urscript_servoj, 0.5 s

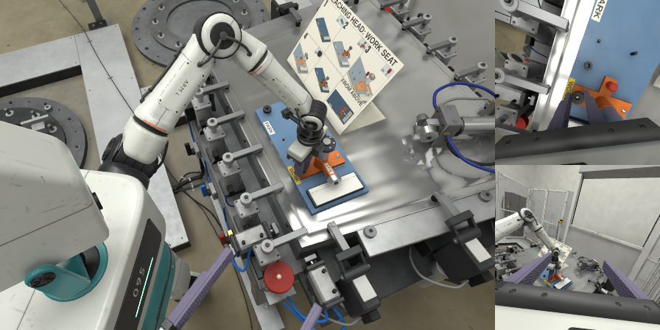R joints 63 32 -19 142 -109 69 24, 359 3 482, 45 89 -7, 89 -44 13, 128. L joints -42 134 2 96 -52 45 157, 435 451 54, 1 1 -100, 53 85 1, 31. Torso joints 401. Base. Camera 357 -86 939, -9 51 -86, 99 13 -3
servoj([1.0983, 0.5601, -0.3300, 2.4832, -1.8940, 1.2019, 0.4124]) # right
rq_move(0) # right
servoj([-0.7294, 2.3426, 0.0296, 1.6757, -0.9052, 0.7832, 2.7320]) # left
rq_move(194) # left
set_torso([0.401])
set_base([0.000, 0.000, 0.0000])

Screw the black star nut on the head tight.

servoj([1.0980, 0.5607, -0.3292, 2.4836, -1.8933, 1.2019, 0.4124]) # right
servoj([-0.7559, 2.2052, 0.1796, 1.6761, -1.1003, 0.9058, 1.8712]) # left
rq_move(255) # left
